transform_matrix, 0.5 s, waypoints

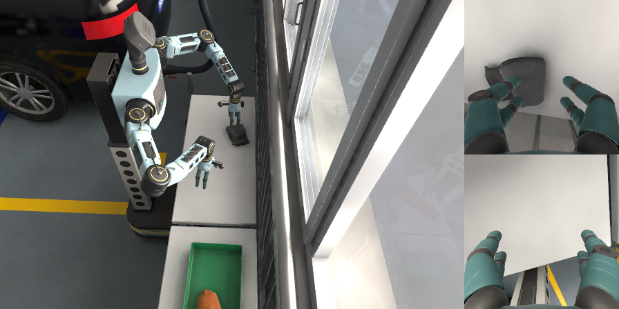R 335 -237 124, 0 0 -100, -35 -94 0, 112, tips 18 -66 131, 19 66 131, -19 66 131, -19 -66 131. L 452 179 76, -2 -6 -100, -14 99 -6, 60, tips 19 39 131, 19 -38 131, -19 -38 131, -19 39 131. Base. Camera 459 -1157 1462, -1 62 -79, 100 3 2
right matrix: 0.938 -0.347 -0.004 0.335 -0.347 -0.938 0.004 -0.237 -0.005 -0.002 -1.000 0.124; gripper: 0.112; thumb: 0.018 -0.066 0.131; index: 0.019 0.066 0.131; middle: -0.019 0.066 0.131; ring: -0.019 -0.066 0.131
left matrix: -0.990 -0.139 -0.018 0.452 -0.138 0.989 -0.060 0.179 0.027 -0.056 -0.998 0.076; gripper: 0.060; thumb: 0.019 0.039 0.131; index: 0.019 -0.038 0.131; middle: -0.019 -0.038 0.131; ring: -0.019 0.039 0.131
base: 0.000 0.000 0.000

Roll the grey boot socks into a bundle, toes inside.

right matrix: 0.938 -0.347 -0.004 0.335 -0.347 -0.938 0.003 -0.237 -0.005 -0.002 -1.000 0.123; thumb: 0.019 -0.067 0.132
left matrix: -0.998 -0.066 0.011 0.450 -0.067 0.988 -0.139 0.191 -0.002 -0.139 -0.990 0.066; gripper: 0.061; index: 0.019 -0.039 0.131; middle: -0.019 -0.038 0.132; ring: -0.019 0.040 0.132
